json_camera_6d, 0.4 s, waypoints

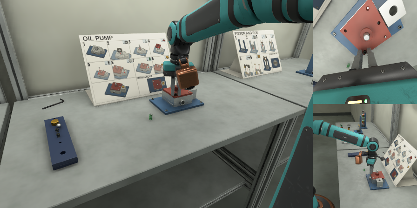R 79 -48 770, -4 89 45, 100 1 6, 16. Camera 375, 3 -89 -45
{"arm": {"position": [0.079, -0.048, 0.770], "rotation": [-0.052, -0.447, 0.893, 0.998, 0.012, 0.064], "gripper": 0.016}}

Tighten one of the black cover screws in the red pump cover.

{"arm": {"position": [0.078, -0.048, 0.771], "rotation": [-0.055, -0.452, 0.890, 0.998, 0.007, 0.065], "gripper": 0.000}}
